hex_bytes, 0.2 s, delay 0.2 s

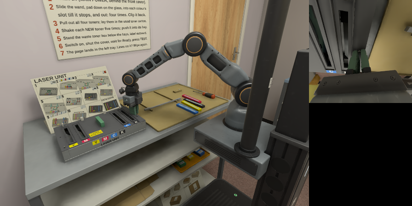R -125 422 849, 1 100 1, 58 -1 81, 8. Base. Camera 495, -1 40 91, 100 4 0

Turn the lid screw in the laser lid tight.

8078058017FA7F9817C1F800800800
